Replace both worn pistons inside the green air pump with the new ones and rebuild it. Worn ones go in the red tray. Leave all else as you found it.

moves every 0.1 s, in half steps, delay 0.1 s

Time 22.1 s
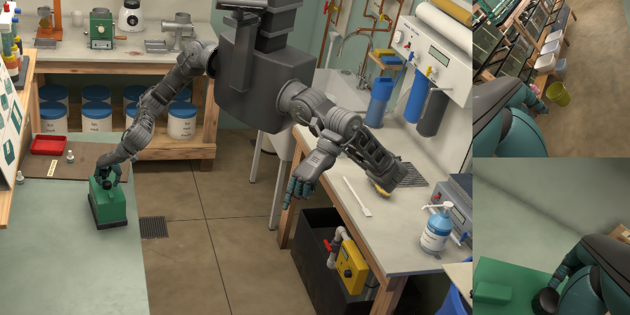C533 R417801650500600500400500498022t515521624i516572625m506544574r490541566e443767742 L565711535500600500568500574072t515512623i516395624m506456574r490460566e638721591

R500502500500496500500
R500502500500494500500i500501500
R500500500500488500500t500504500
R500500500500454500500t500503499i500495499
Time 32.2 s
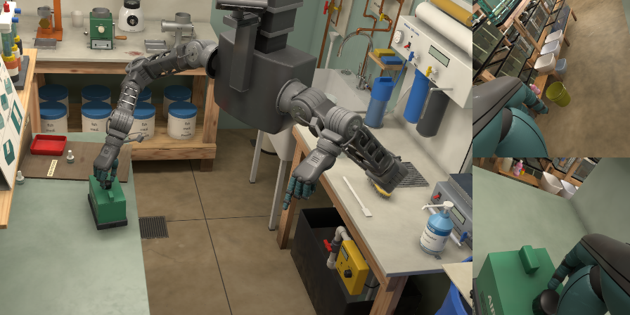C533 R417801650501600500450501413021t515522624i516572625m507544573r490540566e430745763 L565711535500600500568500574072t515512623i516395624m506456574r490460566e638721591

R498498500500608502500
R500500500502606500500
R500500498502592500500e541560408
R502500498502554500500
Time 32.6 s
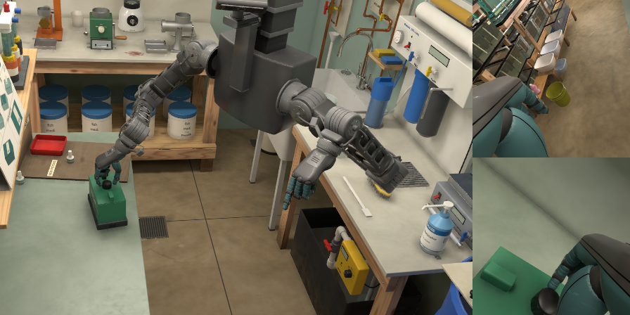C533 R417801650501600499404500474021t515522624i516572625m506543574r490540566e441764749 L565711535500600500568500574072t515512623i516395624m506456574r490460566e638721591

hold
R502502502504502501500i499500500
R502500498502500500500
Ri499500500
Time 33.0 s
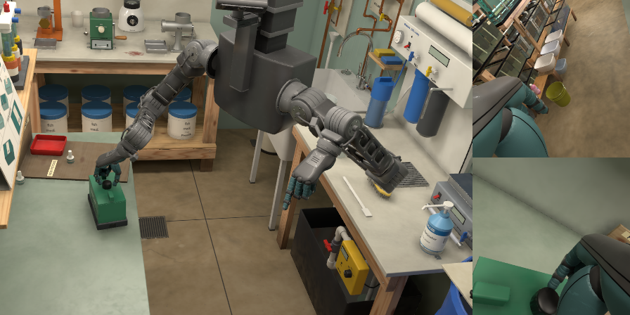C533 R417801651500600500400500498021t515522624i516572625m506544574r490540566e444768742 L565712535500600500568500574072t515512623i516395624m506456574r490460566e638721591

hold
R500500500t500503500
R500500500500498500500t500505500
Rt500505500
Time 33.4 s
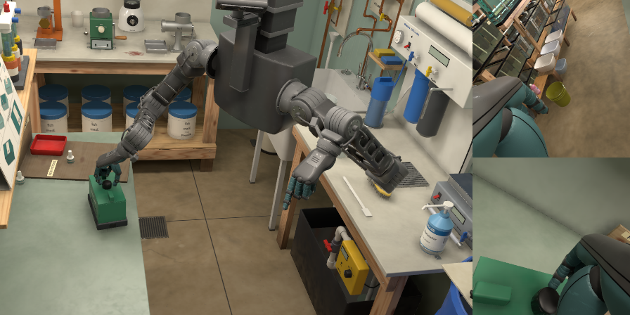C533 R417801650500600500400500497020t515523624i515573626m506544574r490540566e444768742 L565711535500600500568500574072t515512623i516395624m506456574r490460566e638721591

R500502500500496500500t500501500i500498500
R500502500500494500500t500504499i501493499
R500500500500466500500t500509498i501488498m501500497r500500497
R500500500500426500500t501507498i501492498
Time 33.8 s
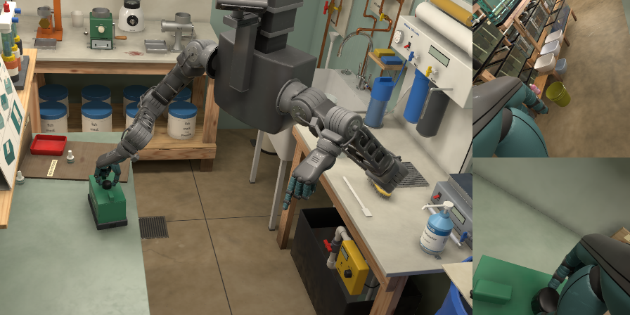C533 R417801650500600500400500492016t515526624i515571625m506543574r490540566e444767743 L565711535500600500568500574072t515512623i516395624m506456574r490460566e638721591

R498500502500402500500t501508498i501492498m500500497r500500497e450428586
R500500502500396498500t500509498i501491498m500500497r500500497
R500500500500396498500t499511497i501490498m500500497
R500500500498396498500t499513497i501489498m500500497r500500497
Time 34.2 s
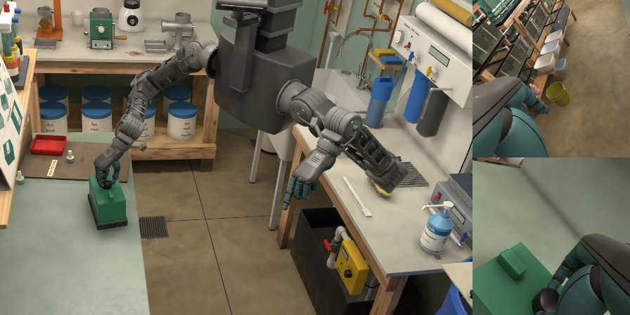C533 R417801650500600501429501429015t516526624i515569625m506544569r490540561e435754758 L565711535500600501568500573072t515512623i516395624m506456574r490460566e638721591

R500500500498402498500t500514496i502487497m500500497r500501497e447408522
R500500500498412498500m500500497e445410501
R498500500498422498500m500500497r500501498e454426486
R496500499498426498500t500513497m500500497r500501498
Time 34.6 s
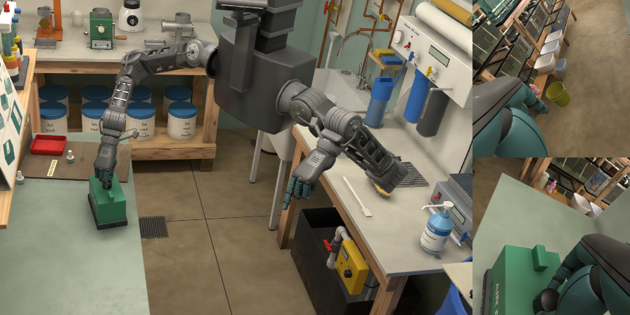C533 R417801651500600501491501400015t516526624i515569625m507544566r490541558e424736763 L565712535500600501568500574072t515512623i516395624m506456574r490460566e638721591

R496500499500428498500e481488474
R498500498500426498500
R498500498500416500500t499514496m500502499r500501499
R500500498498408498500
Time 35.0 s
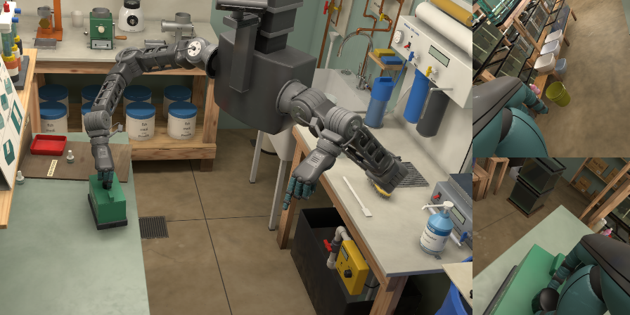C533 R417801651500600501544501410015t517526624i515568625m507544563r490542556e419731758 L565712535500600501568500573072t515512623i516395624m506456574r490460566e638721591

R500500498500402498500
R500500498500396498500t498513497
R501500496500394498500
R503500496502394498500e490502400
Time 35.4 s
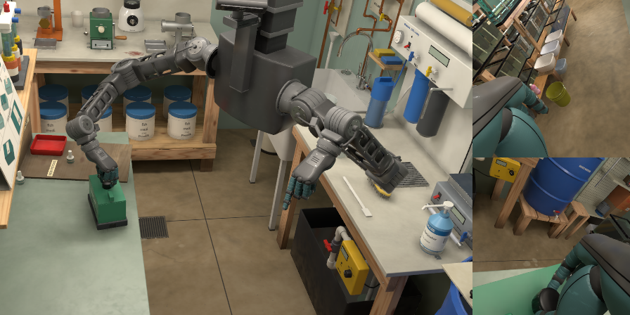C533 R416801651500600499593500463016t517526624i515568625m507546562r490543556e417737743 L565711535500600500568500574072t515512623i516395624m506456574r490460566e638721591

R502500498502394500500t498515496
R502500498502398500500t498514496i502489497
R502500498502432498500
R504500499502472498500e499494475
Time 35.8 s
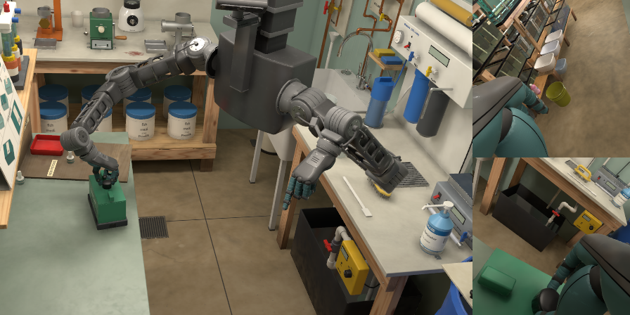C533 R416801651500600499594500534016t517526624i516568625m507546562r490543556e416737724 L565711535500600500568500574072t515512623i516395624m506456574r490460566e638721591

hold
hold
R502500498502502500500t498512497i500491498
R502500498502510500500t499505499i500497499
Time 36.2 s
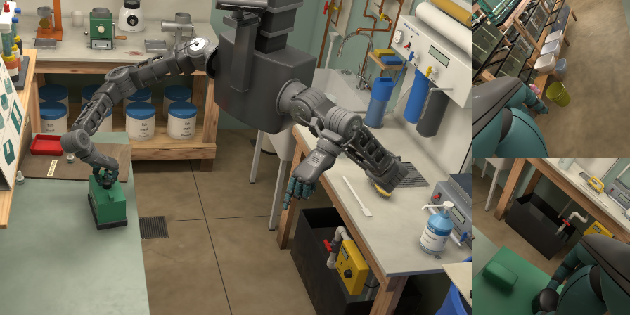C533 R416801651500600500592500539016t516526624i516568625m507546562r490543556e416736721 L565711535500600500568500574072t515512623i516395624m506456574r490460566e638721591

R502500498500544500500t500499500i500501500
R504500499500582500500t501498500i501502500
R504500499500602500500t500498500i500501500
R500500498500606500500e503492593
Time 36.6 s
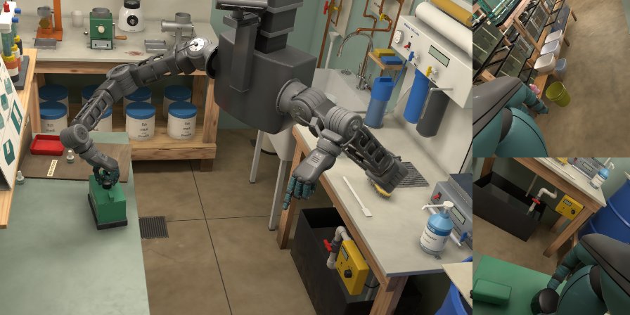C533 R417801650500600500600500499020t516523624i516570625m507546562r490543556e416737728 L565711535500600501568500574072t515512623i516395624m506456574r490460566e638721591

R500500500500606500500
R500500500500604500500
R502500500500598500500t500499500m500499503r500499503
R500500500498594502500
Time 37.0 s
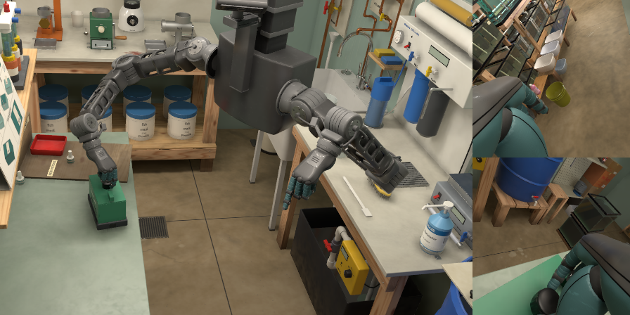C533 R417801650500600501571501429020t516523624i516570625m507546563r490543556e417735747 L565711535500600501568500574072t515512623i516395624m506456574r490460566e638721591

R500500500498586502500m500499504r500499503
R502500500498580500500i500501500m500499505r500499504
R502500498500576500500t499499500i499501500m500499505r500499505e516502532
R502500498500574500500i499501500m500500505r500499505e527532526
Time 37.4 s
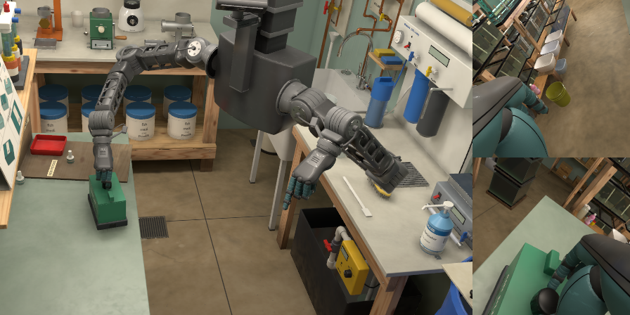C533 R416801650500600500515500401020t516522624i516571625m507544568r490541560e419729759 L565711535500600501568500574072t515512623i516395624m506456574r490460566e638721591

R502500498500576500500m500500504e539558518
R500500498500582502500i500501500r500500502e551582509
R498500500500592502500m500500502r500500502e557594491
R498500500500602502500
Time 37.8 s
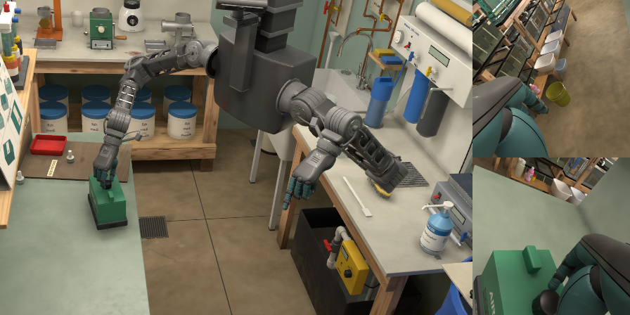C533 R417801650500600500466501406021t515521624i515572625m507543573r490540564e427740763 L565711535500600500568500574072t515512623i516395624m506456574r490460566e638721591

R498498500500606502500
R498500500500606502500
R500500500502606502500
R502500498502594500500e541560408
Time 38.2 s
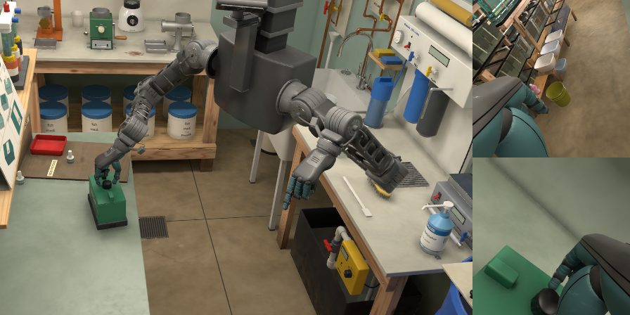C533 R416801650500600499407500464021t515521624i515572625m507544574r490540566e439760754 L565711535500600500568500574072t515512623i516395624m506456574r490460566e638721591

R503500496502554500500
R500500500504518501500
hold
hold
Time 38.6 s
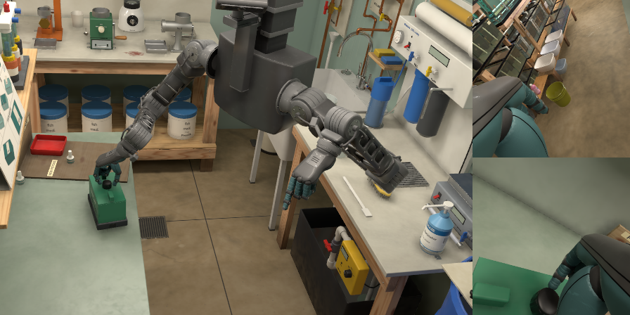C533 R417801651500600500400500498022t515521624i515572625m507544574r490540566e445768742 L565712535500600500568500574072t515512623i516395624m506456574r490460566e638721591

hold
R500500500500498500500t500502500
R500500500500496500500t500504500i500497500
R500500500500496500500
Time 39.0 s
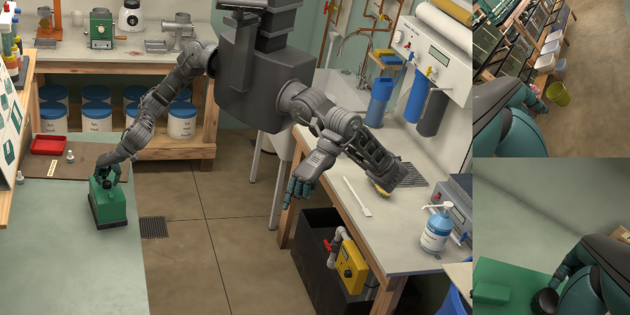C533 R417801650500600500400500497021t515522624i515572625m507544574r490540566e444768742 L565711535500600501568500574072t515512623i516395624m506456574r490460566e638721591

R500502498500488500500t500504500i500496500
R500502498500454500500t500499500i500501500
R500502500500418498500t500504499i500495499r500500499
R499500504500400498500t500508498i501491498m500500497r500500497
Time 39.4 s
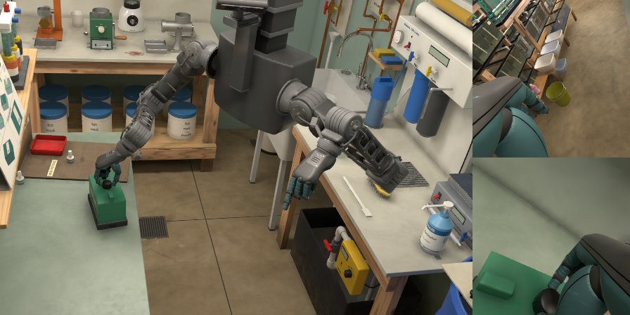C533 R417801650500600500402500481017t515525624i515571625m507544574r490540566e442766746 L565711535500600500568500574072t515512623i516395624m506456574r490460566e638721591

R500498502498394500500t501514497i502486497
R500498500498394498500t500512497m500500497r500500497
R500498500498396498500t500512497m500500497r500500497e443406537
R500498498498406498500m500500497e442406515
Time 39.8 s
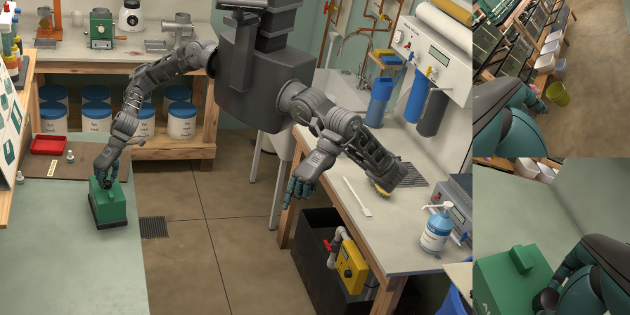C533 R417801650500600501450501414014t516527624i515568625m507544570r490540562e432749762 L565712535500600501568500573072t515512623i516395624m506456574r490460566e638721591

R500498500498416498500m500500497r500500497e445412497
R498498500498424498500m500500497r500500497e456432485
R498498500500428498500
R498498500500428500500t501513497m500500497r500501498
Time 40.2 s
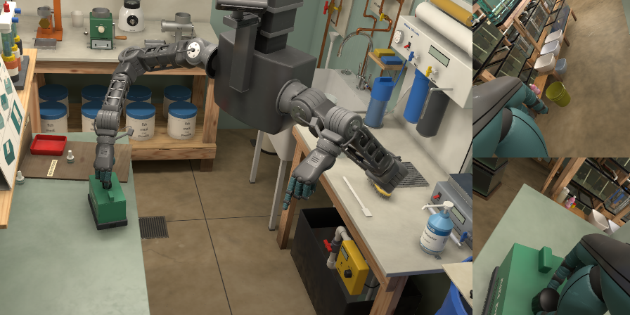C533 R417801650500600501509501400014t516527624i516568625m507544566r490540559e421732762 L565712535500600501568500574072t515512623i516395624m506456574r490460566e638721591

R500498500500422498500
R500500500500414498500
R500500498500406498500t499512497m500501498r500501499
R500498498500400498500
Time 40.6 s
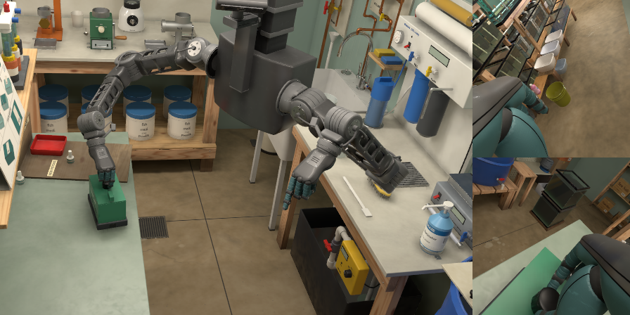C533 R416801650500600500563500422014t517527624i516568625m507544564r490541557e419734754 L565711535500600500568500574072t515512623i516395624m506456574r490460566e638721591

R500498500500396498500e488518408
R500500500500394500500r499501499
R502500500502392500500e490500402
R502498500502394500500
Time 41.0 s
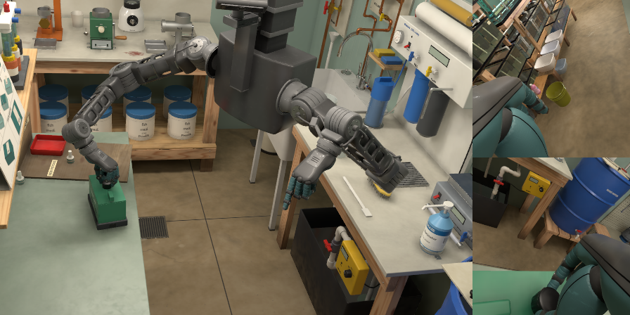C533 R416801650500600499599500487014t517527624i516568625m507545563r490543556e417738737 L565711535500600500568500574072t515512623i516395624m506456574r490460566e638721591

R502498500504406499500
R502498500504446499500
R502498500502482500500
hold
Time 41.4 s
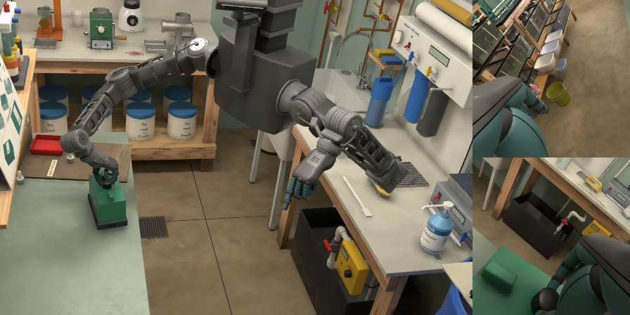C533 R416801650501600500592500539015t516527624i516568625m507545563r489543556e416737722 L565711535500600500568500574072t515512623i516395624m506456574r490460566e638721591

R502500500502498500500
hold
hold
R502498500500502500500t500508498i501492498
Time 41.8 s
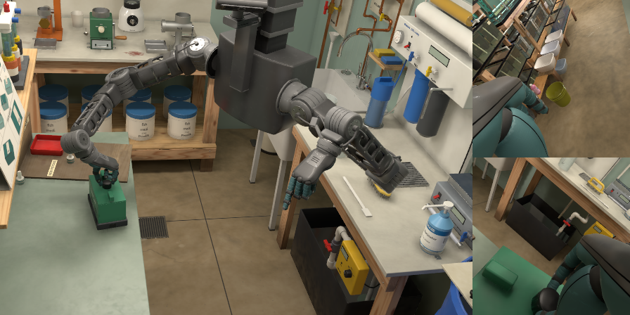C533 R416801650500600500592500540015t516527624i516568625m507545563r489543556e416737721 L565711535500600500568500574072t515512623i516395624m506456574r490460566e638721591

R502498500500510500500t500502500i500498500
R502500500500546500500t500499500i500502500e497498534
R500500500500584500500t500498500i500503500
R500500502500600500500
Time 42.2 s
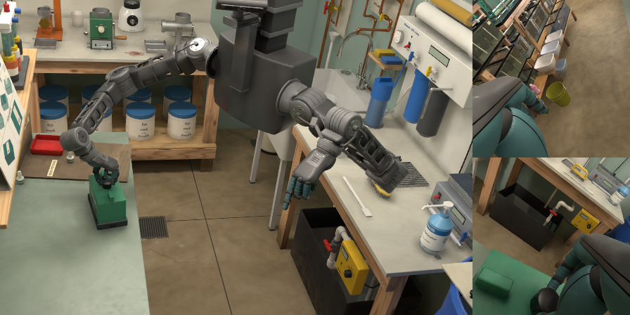C533 R416800650500600500598500518018t515524624i516569625m507545563r489543556e416737724 L565711535500600500568500574072t515512623i516395624m506456574r490460566e638721591

R500500500500604500500
R500500500500606502500e507484595
R500500500500606502500i500499500
R500500500498602500500
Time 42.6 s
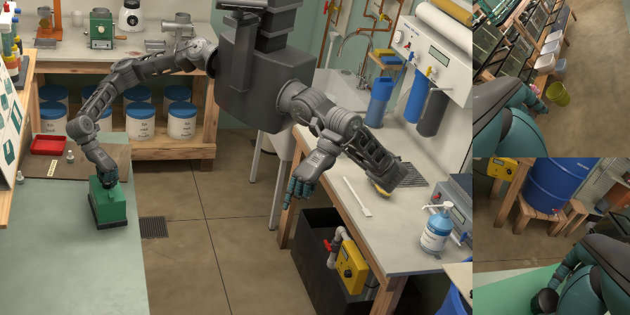C533 R416801650499600501583501444019t516523624i516571625m507545563r489543556e417736743 L565711535500600501568500574072t515512623i516395624m506456574r490460566e638721591

R500500500498598500500
R500500500498588502500
R502500500498580502500
R504500499498576500500t500499500m500499503r500499503e516504532
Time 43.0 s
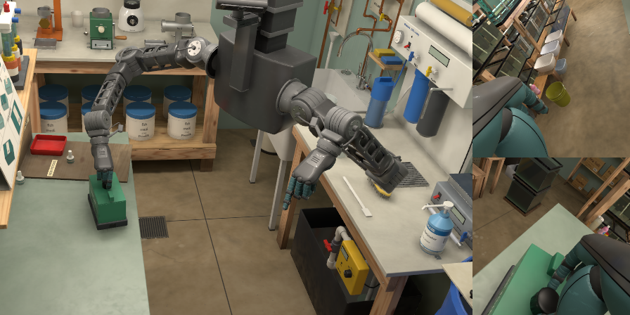C533 R416801650500600501528501404019t516523624i516570625m507545563r489543556e419730758 L565711535500600501568500574072t515512623i516395624m506456574r490460566e638721591

R504500499500576500500i500501500m500499505r500498505e528536524
R502500498500576500500t500499500m500499505e541564517
R498500498500582502500e554586507
R496500499500594502500m500500503r501500502e559596490
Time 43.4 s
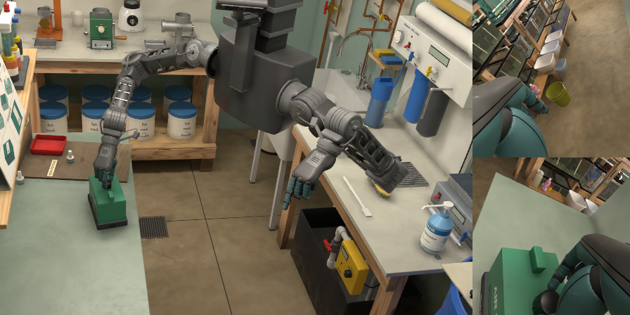C533 R417801650500600500473501404020t516522624i516571625m507543567r489541560e424737763 L565711535500600500568500574072t515512623i516395624m506456574r490460566e638721591

R498500500500602502500i499501500m500500504r501499503
R498498500500606502500t499499500m500500505r500499504
R498500500502606502500
R500500500502606502500r500500502
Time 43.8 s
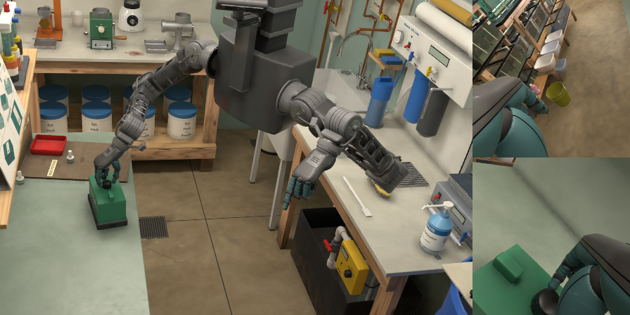C533 R416800650501600499414500449021t515522624i515572625m507543572r490540564e437756758 L565711535500600500568500574072t515512623i516395624m506456574r490460566e638721591

R502500498502590500500m499500501e541558412
R505500497502550500500r500500501
Rr500500501
hold
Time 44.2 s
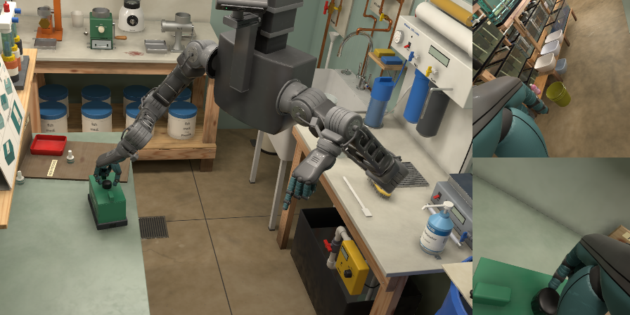C533 R417800650500600499400500498021t515521624i515572625m506543574r490540566e445768742 L565711535500600500568500574072t515512623i516395624m506456574r490460566e638721591

R500500500
Rt500505500i500496500m500500501
R500500500500498500500
R500500500500496500500i500499500
R500502500500496500500t500499500
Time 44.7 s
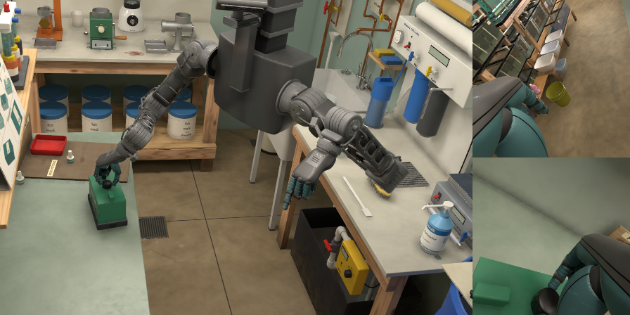C533 R417800650500600500400500497018t515524624i515571625m506543574r490540566e445768742 L565711535500600500568500574072t515512623i516395624m506456574r490460566e638721591

R500502500500480500500t500504499i500495499m500501499r500500499
R500502500500442500500t501506499i501493499m500500497r500500497
R500500502500410498500
R500498502500396498500t500506499i501493499m500500497r500500497e446418585
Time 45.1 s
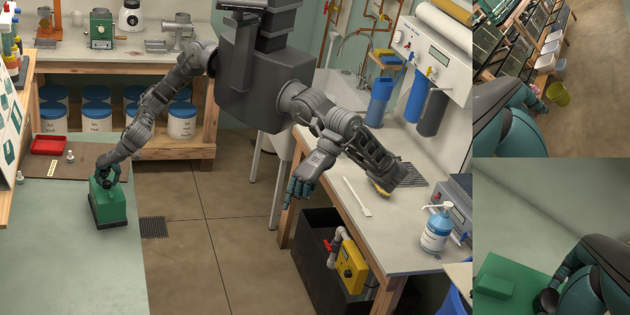C533 R417801650500600500403500477016t515526624i515570625m506543573r490540565e443765748 L565711535500600500568500574072t515512623i516395624m506456574r490460566e638721591

R500498500500394500500t499507498i501492498m500500497r500500497
R500500500498394500500t498509498i501491498m500500497
R500500498498398498500t498510498i501490498m500500497r500500497e446408532
R500498500498408498500t499511497i501489497m500500497r500501497e443408509
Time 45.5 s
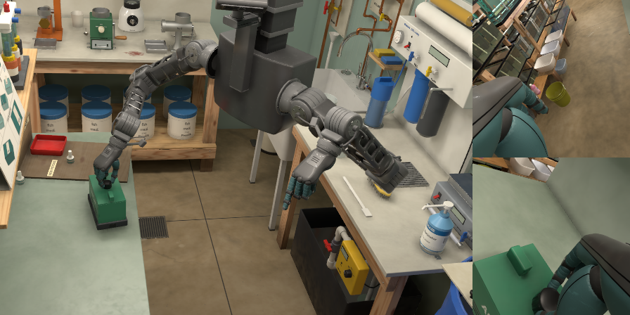C533 R417801650499600501447500415014t516527624i515569625m506543569r490540561e431748762 L565711535500600501568500574072t515512623i516395624m506456574r490460566e638721591

R498500500498416498500t501512497m500500497e447418491
R498500500498422498500t501514496i502488497m500500497r500501498e457438479
R496498501500426498500r500501498
R496500499500424498500t499514497m500501498
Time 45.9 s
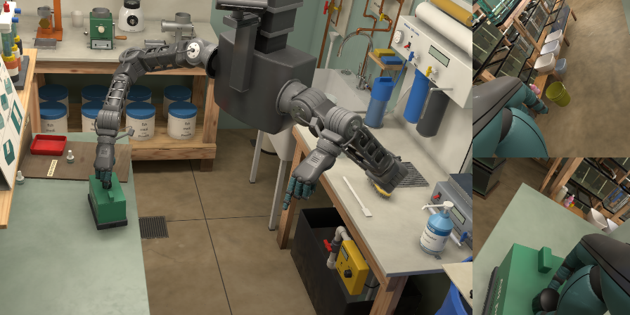C533 R417801650499600501501501400014t516526624i515568624m506543566r490541558e421731761 L565712535500600501568500574072t515512623i516395624m506456574r490460566e638721591

R498500498500416498500
R498500498500410498500m500501499r500501499
R498500498500402498500
R500500498500396498500e487522414
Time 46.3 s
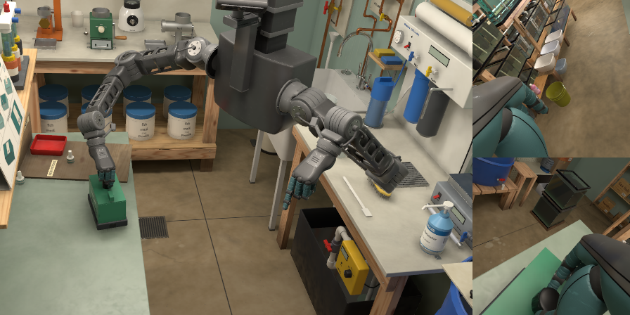C533 R417801651500600500563501422014t517527624i515568625m506544563r490542556e418734752 L565712535500600500568500574072t515512623i516395624m506456574r490460566e638721591

R500500498500394498500
R500500498500394500500
R500500498500394500500
R500500498502396500500
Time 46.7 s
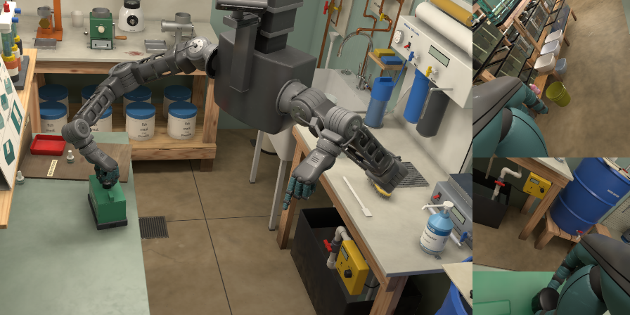C533 R416801651500600499599500488014t517527624i515568625m506545563r490543556e416738734 L565712535500600500568500574072t515512623i516395624m506456574r490460566e638721591

R500500498504426501500
R502500498502466498500
R502500500
R502500500502498500500t498510497i501490498m500501499
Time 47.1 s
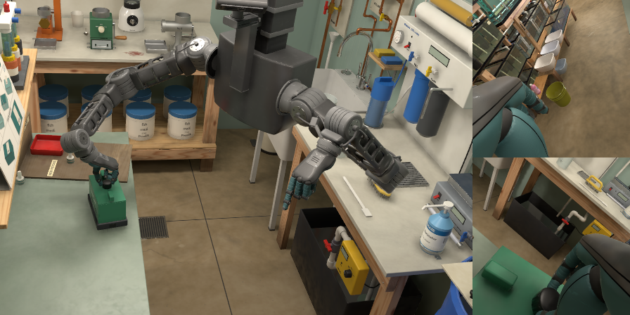C533 R416801650500600499592500539014t516527624i515568625m506545563r490543556e417738721 L565711535500600500568500574072t515512623i516395624m506456574r490460566e638721591

Rt498505499i501495500
R502498498i501495499m500500501r500500501
R502492498t499508498i501493498e496490501
Rt499507499i500495499
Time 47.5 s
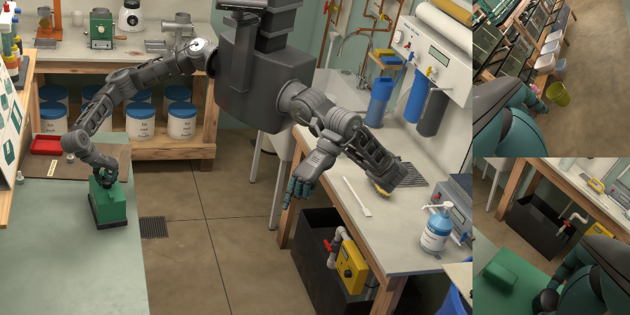C533 R416800651500600500592500540016t514526624i516568625m506545563r490543556e417738721 L565711535500600501568500574072t515512623i516395624m506456574r490460566e638721591

R500496500t500507498
Rm500500501
Rr500499501
hold
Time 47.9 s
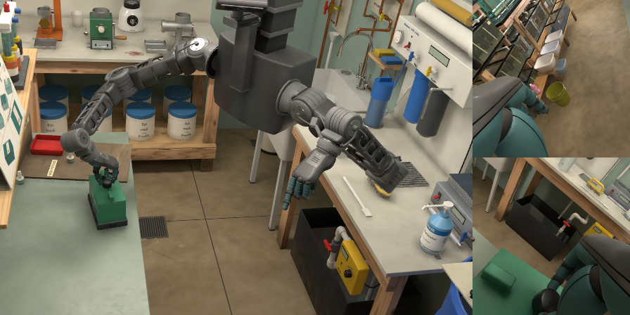C533 R416799650500600500592500540016t514526624i515569625m506545564r490543557e416737721 L565711535500600500568500574072t515512623i516395624m506456574r490460566e638721591

R500492500t501508499i501493499
R500480500i501493498m500500499r500501499
R492472511500510500500
R481470525500524500500t501508498
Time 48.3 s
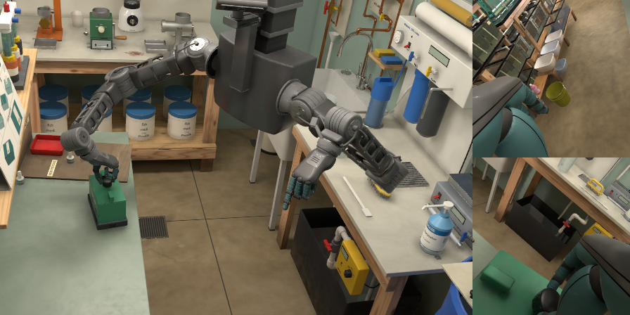C533 R416797650500600500592500540015t514526624i516569625m506545564r490542557e416736721 L565711535500600501568500574072t515512623i516395624m506456574r490460566e638721591

R464478546500546500500
R451492561500566500500
R442500572500576500500t501508498i501491498m500500499r500500499
R440504573500578500500t501509498
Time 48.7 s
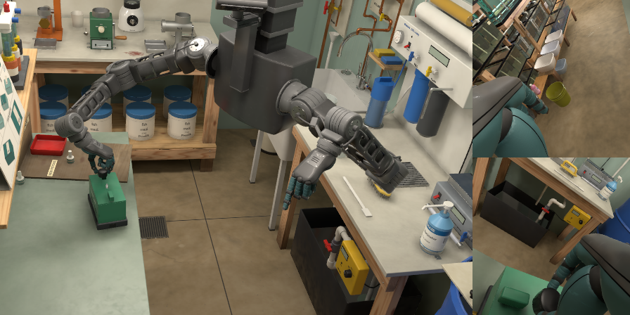C533 R409793659500600500600500509015t514527624i516569625m506545564r490543557e414733735 L565711535500600501568500573072t515512623i516395624m506456574r490460566e638721591

R445524566500572500500t501511498i501489498
R453552560500564500500
R463576550500554502500t501512497i501488497e515492548
R469590541500544502500t502512497i502487497e513504527
